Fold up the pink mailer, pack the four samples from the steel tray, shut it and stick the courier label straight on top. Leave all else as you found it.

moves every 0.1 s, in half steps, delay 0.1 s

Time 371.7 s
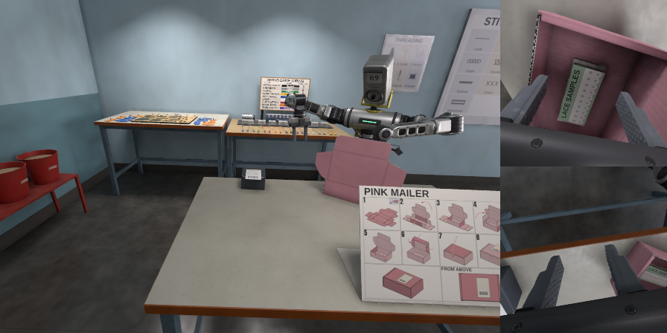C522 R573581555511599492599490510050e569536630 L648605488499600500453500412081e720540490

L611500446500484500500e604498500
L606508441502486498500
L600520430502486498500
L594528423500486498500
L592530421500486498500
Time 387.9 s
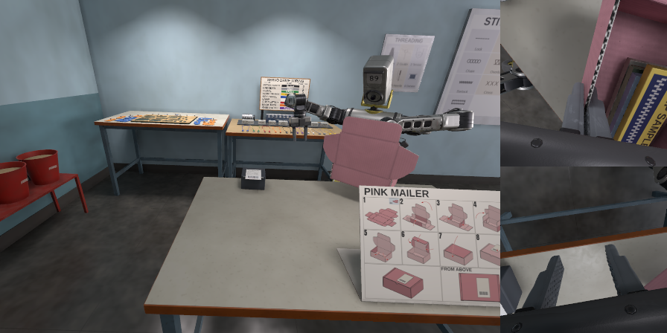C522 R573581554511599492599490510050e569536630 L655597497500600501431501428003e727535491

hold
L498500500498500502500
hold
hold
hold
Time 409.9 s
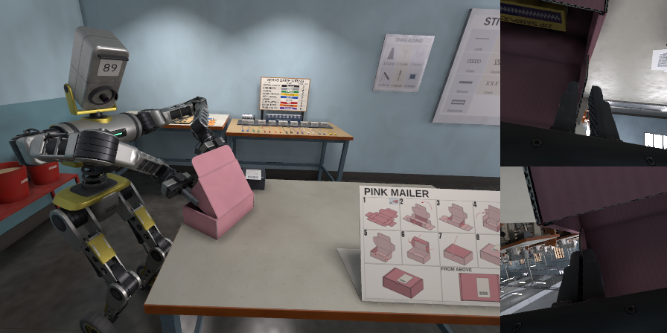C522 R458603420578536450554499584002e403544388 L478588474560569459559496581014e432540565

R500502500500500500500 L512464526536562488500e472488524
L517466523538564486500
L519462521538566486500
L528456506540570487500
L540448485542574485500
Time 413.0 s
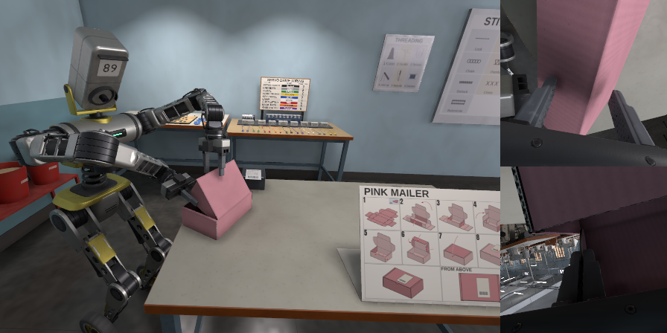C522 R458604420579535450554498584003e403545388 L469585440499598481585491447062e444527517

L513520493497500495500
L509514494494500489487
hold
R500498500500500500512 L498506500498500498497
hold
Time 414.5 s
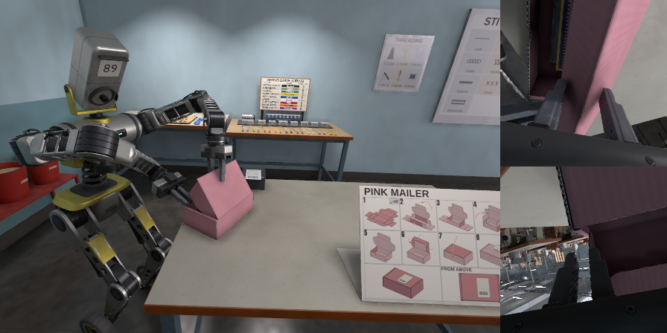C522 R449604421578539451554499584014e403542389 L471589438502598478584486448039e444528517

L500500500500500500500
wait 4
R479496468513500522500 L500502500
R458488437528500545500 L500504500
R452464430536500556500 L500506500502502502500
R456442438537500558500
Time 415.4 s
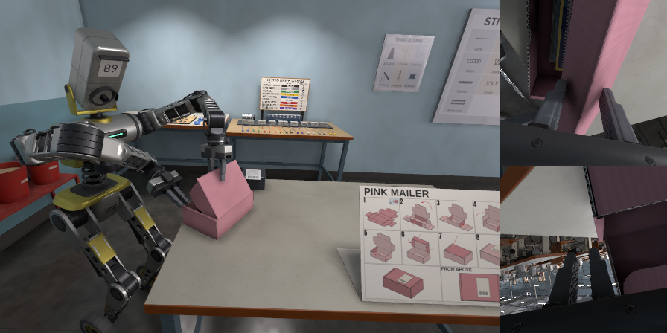C522 R444603415570556455554500584014e396537378 L471589438503598478584486448039e444528517

R459430443537500558500
R463432449534500554500e410474441 L500504500500500500500
R477456468524498536500e449486472
hold
hold
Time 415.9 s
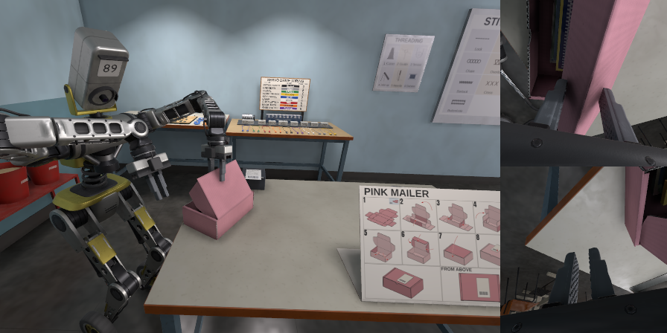C522 R434588401535591478554500584014e371529357 L471590438502598478584486448039e444528517

R500500500
L498506500500500498500
L491518506491500486500
L482532512482500473500
L479540515479500468500
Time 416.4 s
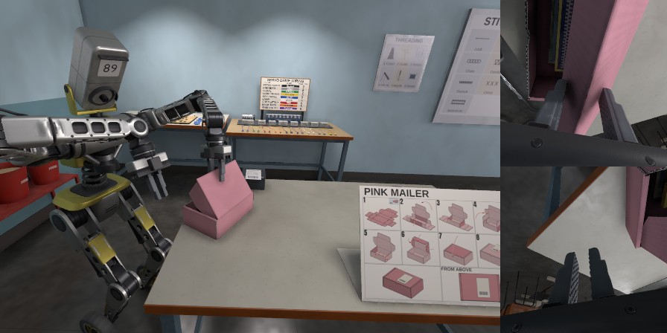C522 R434588401534592478554500584014e371528357 L471591439507597476583481448039e444528520

R501500496500496500530 L481540514478500466500
R494492473499474504500 L482542512478500466500
R487484450499450506500 L484544512479500468500
R485480440499440506500 L486546509481500467500
R486482442498438509500 L487544507482500473513e520560524
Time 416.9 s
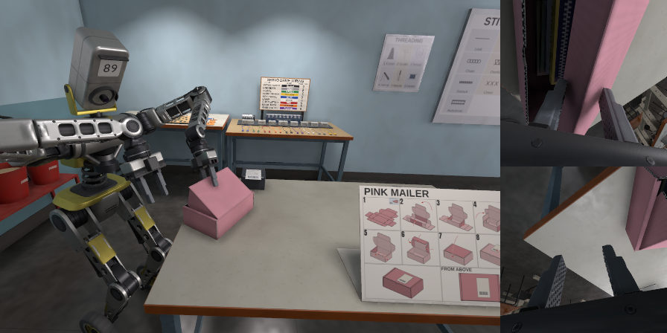C522 R433586395535592485537502593044e364531352 L466600442537583457571445456039e442525531

R491484449497442507500 L489528506498500498500e514542516
R495486458499446504500 L490508508516500525500e502508502
R500492469498444500500 L486498509528500543500e502502491
R511496485496440493500 L479502515534500554500e506506480
R520498496495438487500 L473506516532500556519
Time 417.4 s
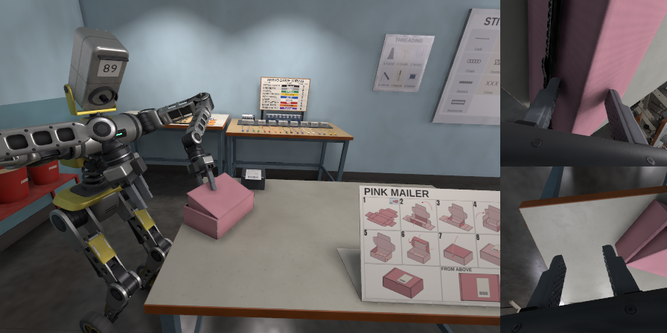C522 R431582383535594503483503599044e350538345 L463605444532586461574451454053e444532533

R522500499497438486500 L472510514529500549500
R523500501497436486500 L478516511522500536514
R523500501497436486500 L485526507513500522500
R523500503497438486500e510510500 L493526504506500511500
R523500503499438486500e519510502 L497524503506500507500
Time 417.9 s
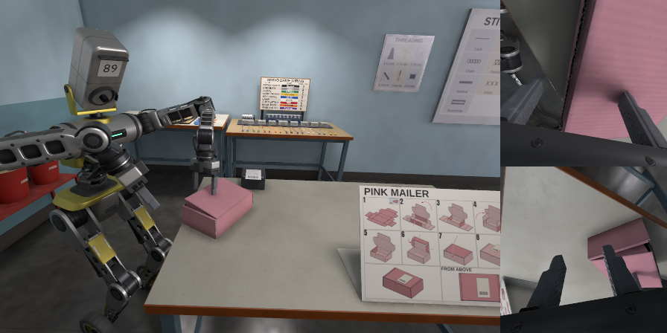C522 R436581382539590522432511572044e349543344 L457608447497598481585493447087e446536526

R523500503497436484500e523510503 L498518500
R523500503497436484500 L498514500
R526500507498438482500
R531502512499442476500 L500506500
R537502519498444470500 L501484506500500502464
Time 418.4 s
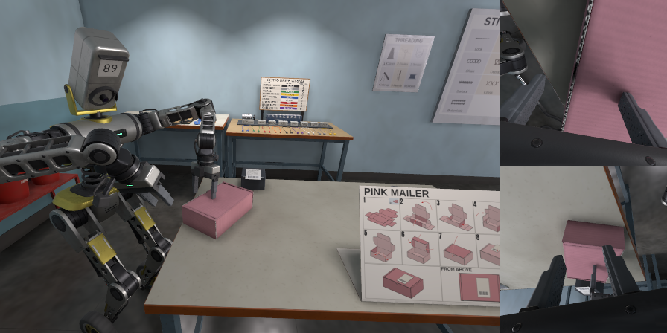C522 R443581384532585542406524523044e356546345 L457612447494598483585496447087e447538525

R540502524499446465500 L503444516500498502500
R543502528500448463500 L512424536500488502500
R543502528502448461500 L520438565503474503500
R543502530502448461500 L527456586503464505500
R543502530500450461500 L529466598503462505500e472486582
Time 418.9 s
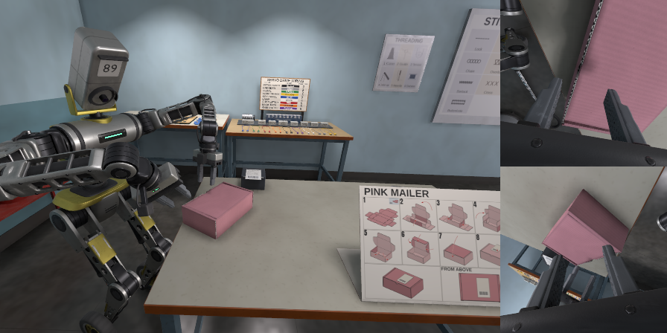C522 R454582390532574559419554477044e365552348 L459599455494598484590498456051e444533533

R542502532500450461500 L530470602505462505500e468490580
R542504536500448461500 L532470604505460505500e467498575
R541506550501458467500 L532472604505460505500e466504571
R542508571501474477500 L532470604505462505500e465506565
R541508587501486485500 L530470604505462505500e465506557
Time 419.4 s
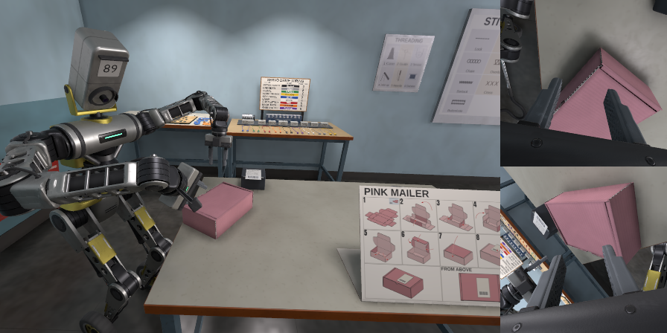C522 R465583400525563573459576449044e380559356 L467591483495599485600504491051e436532555

R539512598501490487500 L530470602504460507500
R540512600501492487500e542502542 L532470602504460507500
R540510600501492487500e545504550 L532470604505462505500
R538510600499490488500e549506559 L532470604505462505500
R538512600501490487500e546508564 L532472604505460505500
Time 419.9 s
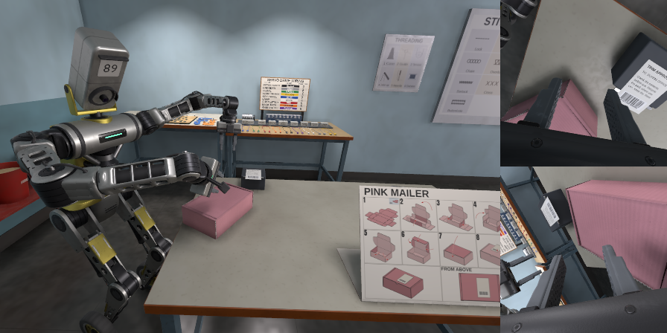C522 R476585426525559577475580446044e392561369 L475582511495599486596509528051e427535569

R531508577502494489500 L525478581505470503500
R514504538501498496500 L510488539502486502500
hold
R499500496500500500500
hold
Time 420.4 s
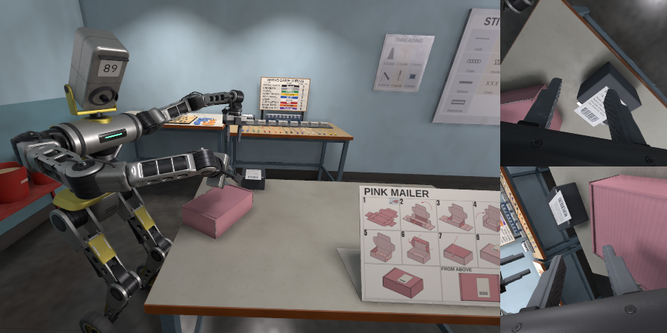C522 R482587442524557578483582446044e400562379 L480578527495599487587511548051e423536573

B503500505
B510500518
R502500502 B520501535
L502502502 B529501550
R503502503 B534502559
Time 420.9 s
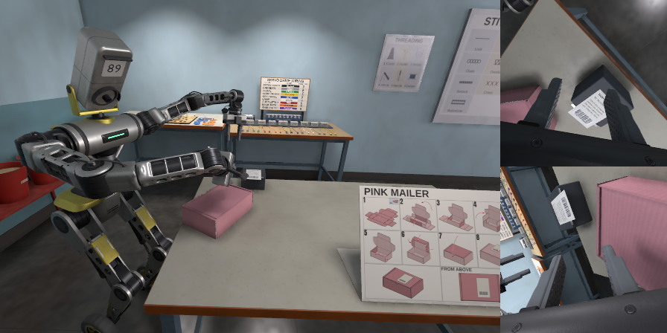C522 R487587448520557580486582445044e408562381 L481577533496599487585511552051e422536575

L500502502 B535502561
R500500502 B531502556
B525501545
B515500528
R499498496 L500498498
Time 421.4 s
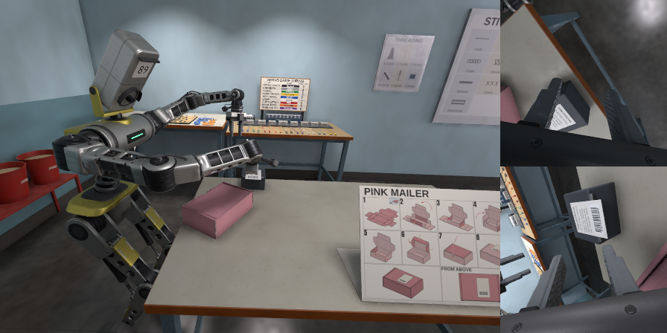C522 R506587475503557582498582443044e442562392 L482578556498599486572511569051e415537585

R497498495 L499498496
hold
hold
hold
hold
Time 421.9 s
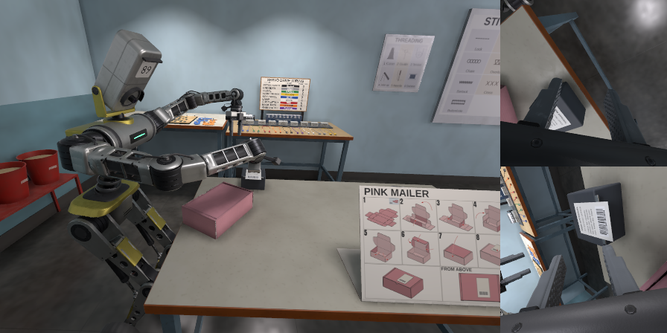C522 R507587476502557582499582443044e445562393 L482578557499599486571511570051e414536585

R501532512
R503566524
R504582528
R501572526
R501544516
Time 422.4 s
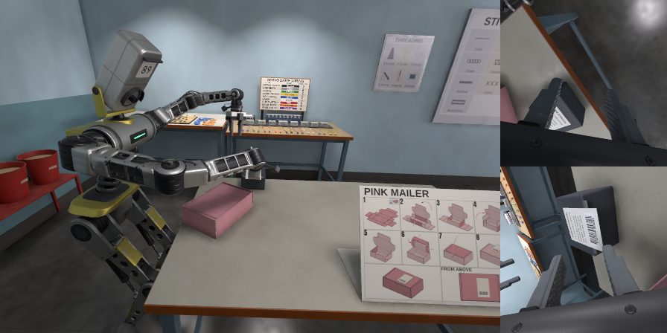C522 R507599480501557582499582443044e445568397 L482578557499599486571511570051e414536585

R501516506
hold
hold
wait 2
R500498498
hold
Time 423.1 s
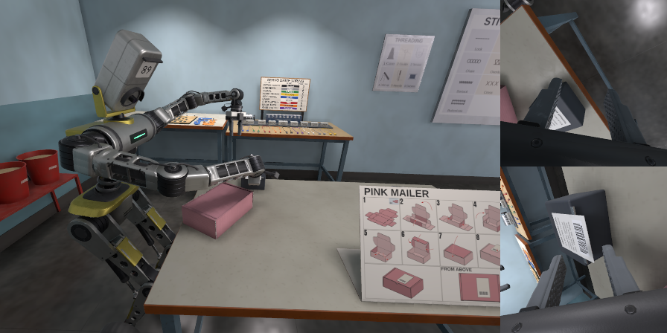C522 R507604482502557582499582443044e445571399 L482578557499599486571511570051e414536585

hold
hold
R500520531500502500500
R502538559
R501540563
R502528549
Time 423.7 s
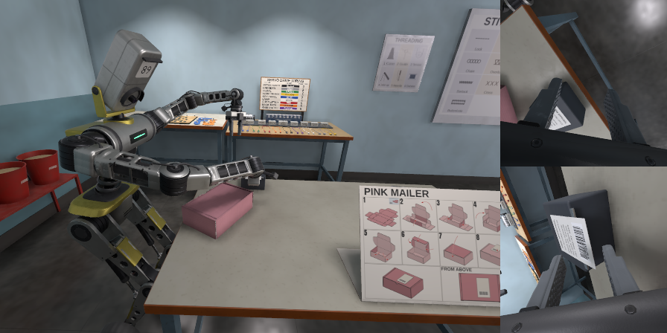C522 R507608488502557582499582443044e445572405 L482578557499599486571511570051e414536585

R502506530
R502490518500502500460
R502488510500502500460
R499494504500500500460
hold
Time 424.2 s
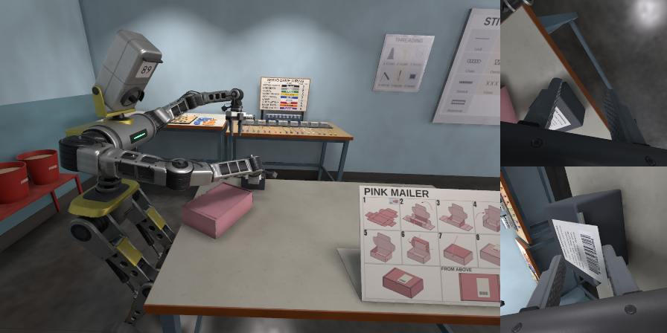C522 R508610496503557582498582443044e445573413 L482578557499599486571511570051e414536585

R500498500
R499496506500500500470
R501498506
R500486508
R502470508
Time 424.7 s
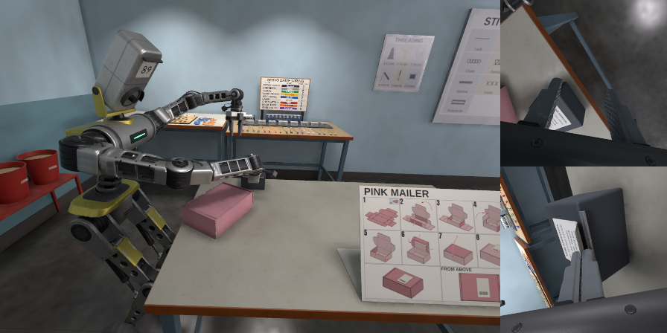C522 R508609497502558582498582442000e445572413 L482578558499599486571511570051e414536585

R501456512
R499446516
R500440518
R501436516
R501434512
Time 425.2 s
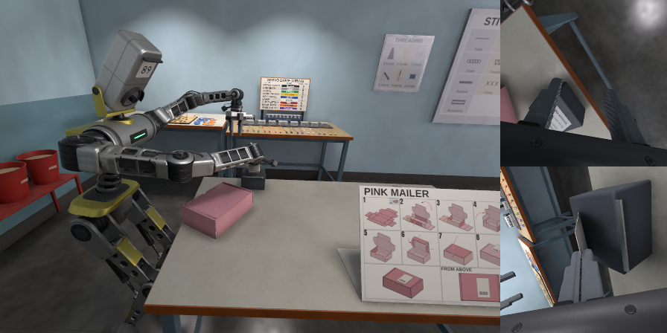C522 R508597500503558582498582442000e446566415 L482578557499599486571511570051e414536585

R501438506
R500462502
R500486500502500500500
hold
hold
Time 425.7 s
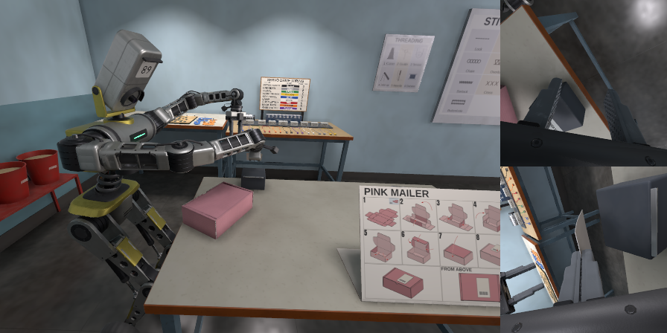C522 R508585502503557582498582443000e447559417 L482578557499599486571511570051e414536585

R489500478486518511500
R474500454472536524500e500454422
R468500444469544527500e494434424
R468502445470548525500e490430443
R468502447472550522500
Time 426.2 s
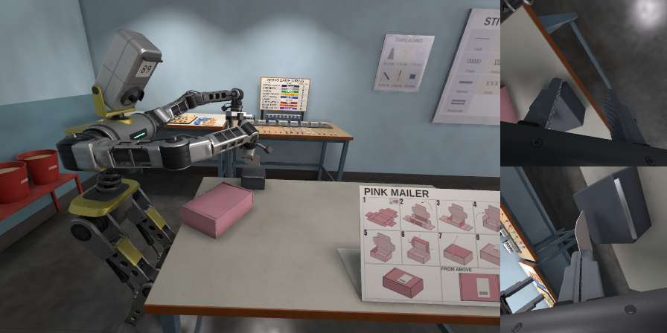C522 R504585494511570570474570434000e447551405 L482578557499599486571511570051e414536585

R468500445474552520500
R468500445475554516500
R468500445478556511500 L502502491500500500480
R468500447479556508500 L507508447497496503500
R470500445481558506500 L513512399495494507500
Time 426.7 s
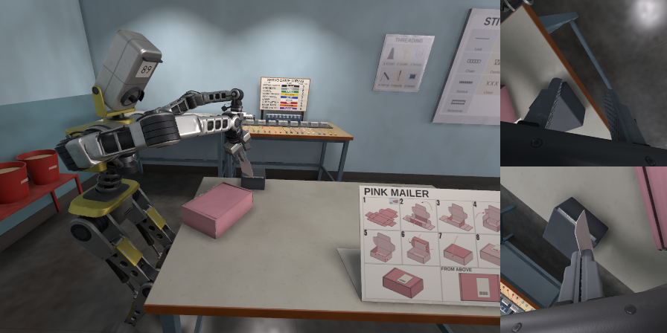C522 R495585479527587542433548443000e441531396 L482578557499599486571511570045e415536585

R470500445484558501500 L517516378496494509500
R468500447485560497500e464434516 L517518376493494508500e555476451
R468500447486560493500e462436522 L517518376493492508500e556478445
R468500447489558488500 L517516376493492508500e559486440
R470500447491558486500 L516516374493492508500e558488435
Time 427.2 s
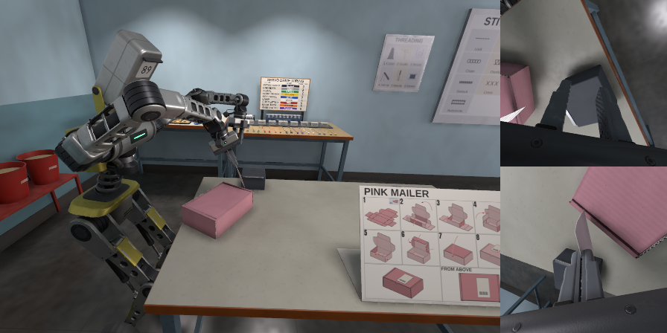C522 R486585465542590509412543480000e432514398 L486582526492598481565519573031e428531574

R470500447492558481500 L517518376493492508500e556492429
R468500447493556477500 L517518376493492508500e555498423
R468500445494554473500 L517516376491494508500e552504419
R468502445498554470500 L519516375491494508500e547508414
R471502451498548470500 L519518375493492508500
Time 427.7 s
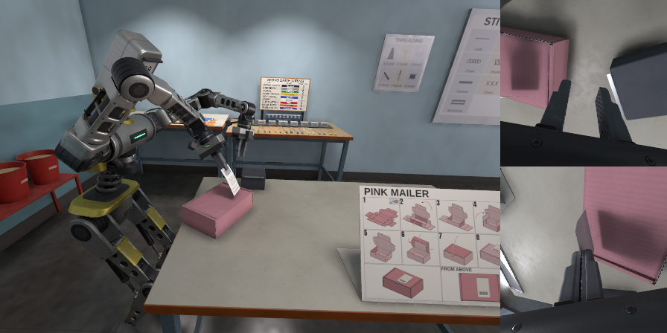C522 R478585450556580477423560522000e423502407 L490587492486596475558528576031e444529553

R481500469498530480500 L519518375493492508500
L517516376493492506500
L517516376493492506500
L516516384493494508500
L511510428
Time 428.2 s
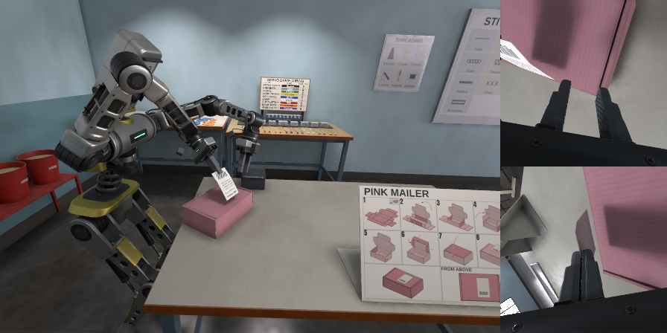C522 R474585443560571463440571537000e420499413 L495591459481593469550537578031e454535526

L505502476498498500500
hold
hold
L502500500
hold
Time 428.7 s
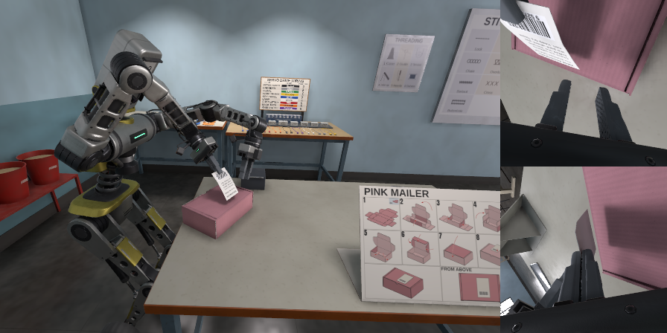C522 R474585443560571463440571537000e420499413 L496593449479592466548540578031e455539517

R500512500 L494508491507500494500
R502534500 L484522473518500488500
R494550501 L473532461527500482500
R482554510 L469538460531500481500
R473552516e522528528 L466542466529500482500
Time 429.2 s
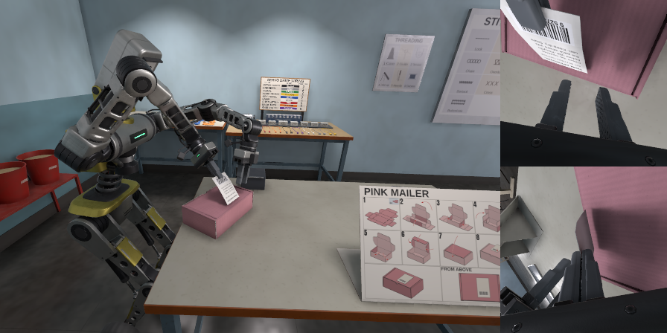C522 R474591443560571463440571537000e423502415 L493597444486596477551526582031e454536511

R471552518e536540515 L466546473525500484500e482488446
R473550518e544550505 L467546480520500488500
R477546515e541550501 L473540487512500491500
R484532510e527538502 L481534496507500494500
R493514506 L490528500
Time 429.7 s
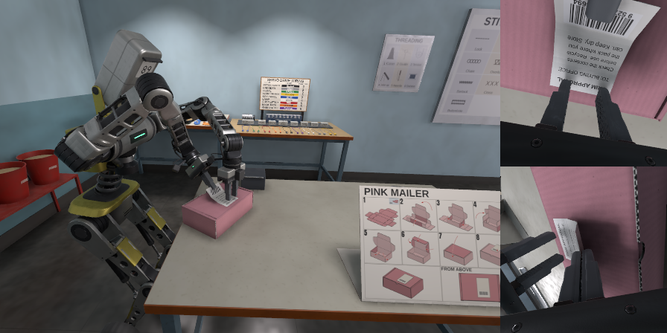C522 R467605447560571463440571537000e432513420 L484609438499600498552502585031e450534499

L496518501
L498512500
R500502500500500502512
hold
R500500500500500500500
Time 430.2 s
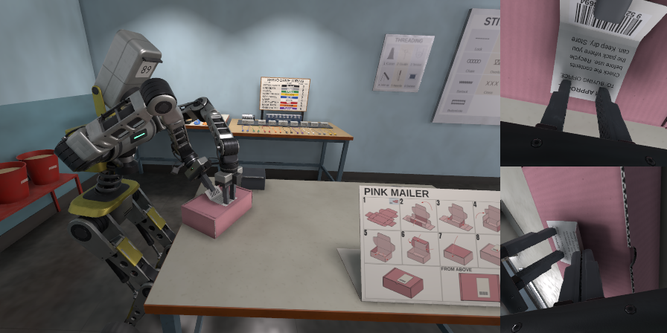C522 R466607448560571463440571537009e434515420 L483611437501600499552500585030e450534498

hold
R495496503
R482490512
R466492522500498500500
R453498528500492500500
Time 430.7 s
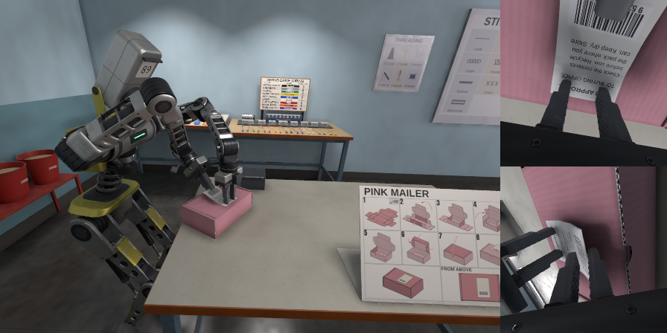C522 R464606449560571463440571537012e433514421 L483611437501600499552500585030e450534498

R453516528500484500500e503512522
R460542525500478502500e525542513
R477562515500474502500e541568500
R497570503500474500500e544580487
R505556497500482500500e533564483 L491510506
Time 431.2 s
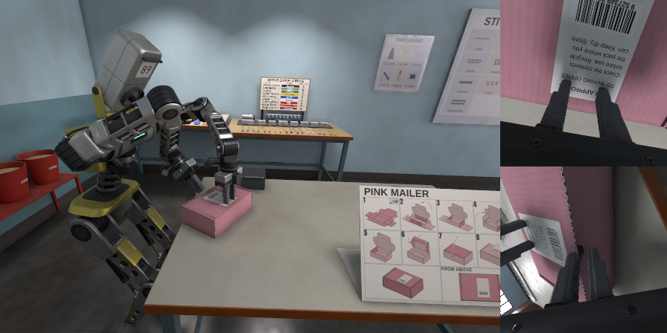C522 R453613456565571473434571527012e437522425 L483611437501600499552500585030e450534498

R503530497e516532490 L477510515
R503526497501498506500 L464510522
L459510527
L455510528
L451510531
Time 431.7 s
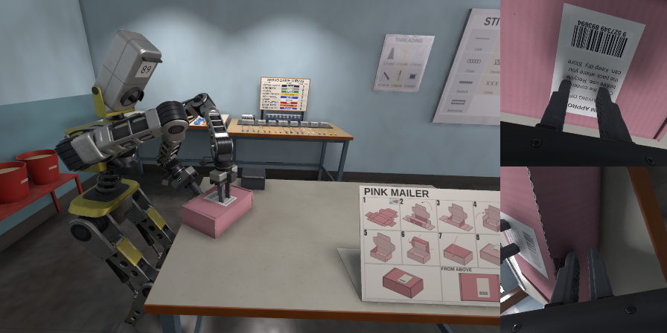C522 R453620456568570478433572521012e441531424 L477612441502600499552500585031e450530503

L451508531
L453508530
L464508522
L480506512
R496482491503502505500 L495490505
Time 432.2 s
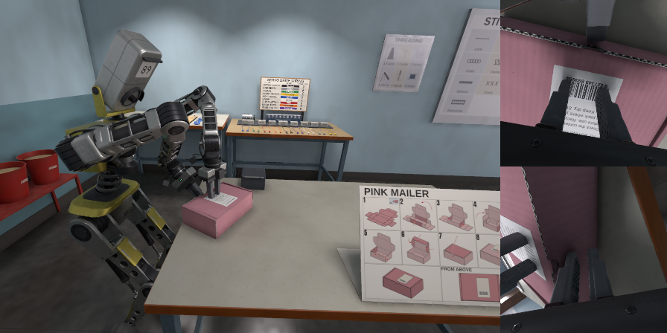C522 R453621456567571479432571521012e441531423 L466612448502600499553500585031e448523510

R483450477506506517500 L507460503503500503500
R475432460507506523528 L520436506500500502520
R480436445508506519500 L528436517
R492444432506506517500 L541448528
R498450423505506515500 L549458537
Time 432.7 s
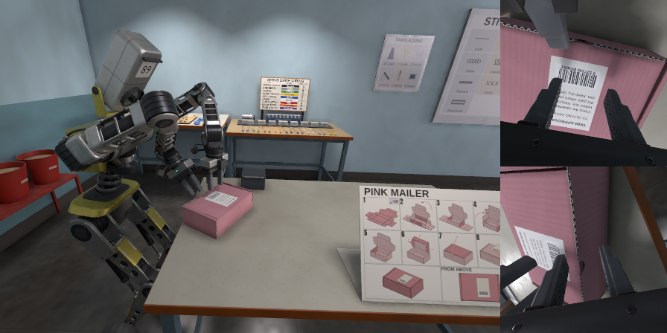C522 R450609447556580480425560528040e437521404 L469601450500600499553500585051e447520514

R499452418505504515500e438474374 L554462542
R499454416505504515500e427484377 L555462546
R501454416505506513500e420498382 L555462546
R501454416505506513500e414510392 L555464546
R501464436504504511500 L542474536
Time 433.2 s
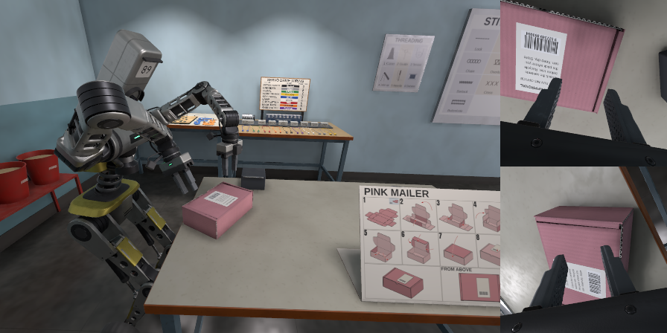C522 R449595425544588483419547534040e420515370 L483590462500600499553501585051e447519523

R500482469501502506500 L520488518
hold
hold
hold
hold
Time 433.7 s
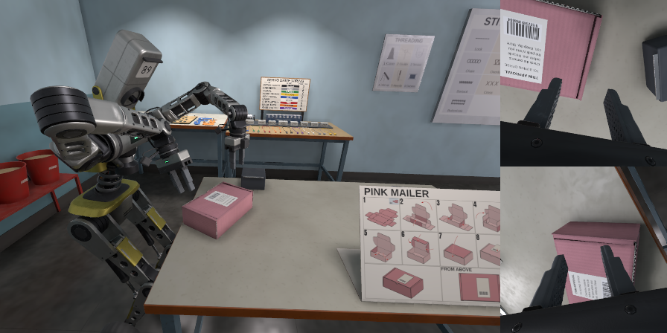C522 R449590417539591483417542536040e411517360 L489587467500600499553501585051e447520525

hold
L498500498
hold
hold
hold
hold
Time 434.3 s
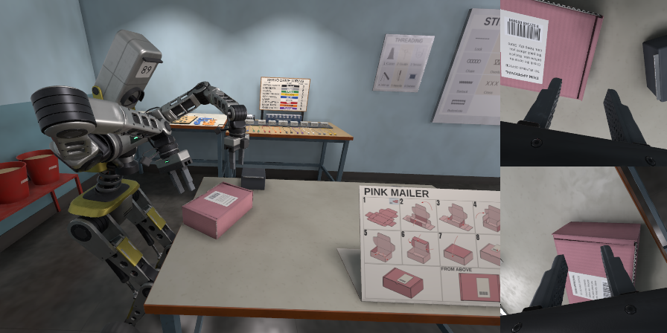C522 R449590417539591483417542536040e411517360 L488587466500600499553500585051e447520524

hold
hold
hold
hold
hold
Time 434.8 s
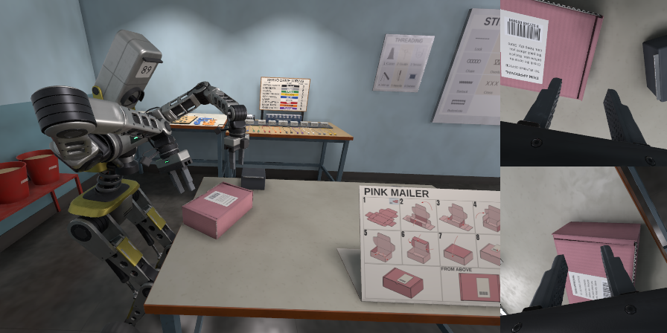C522 R449590417539591483417542536040e411517360 L488587466500600500553500585051e447520524

done
